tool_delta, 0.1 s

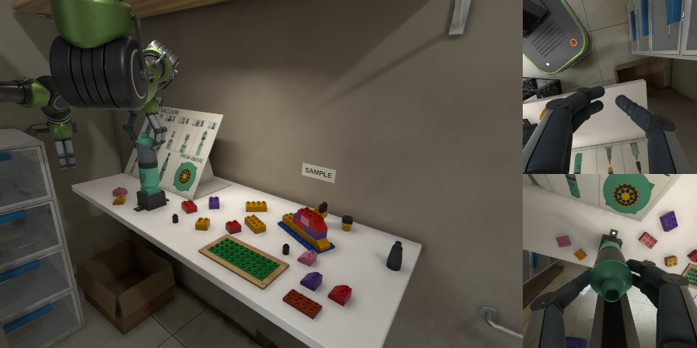R -328 185 779, 0 100 -1, 96 -1 -27, 45, tips 0 -31 145, 12 30 146, -12 32 147. L -618 278 852, 0 100 0, -57 0 82, 15, tips 0 17 146, 12 -16 147, -12 -16 147. Base. Camera 380, 1 32 95, 100 -3 0

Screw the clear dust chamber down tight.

R501500499501500555485t500520494i500483496m500482496 L500500500500500500501t500501500i500500500m500499500
